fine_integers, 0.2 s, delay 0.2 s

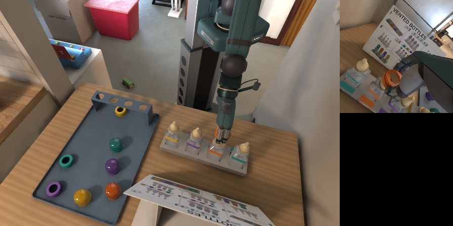R 510 -303 192, 5 6 -100, 74 -67 0, 47, tips 15 15 124, 21 78 126, 4 77 126. Base. Camera 773 -640 812, -54 26 -80, 42 91 2
50958,-30283,19197,-28366,-12583,-1117,4695,1470,1538,12443,2082,7786,12564,416,7681,12552,0,0,0

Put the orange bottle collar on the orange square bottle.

51072,-30334,14223,-28352,-12425,-1152,3195,1536,3217,12156,2025,6731,12431,412,7021,12430,18,0,-3
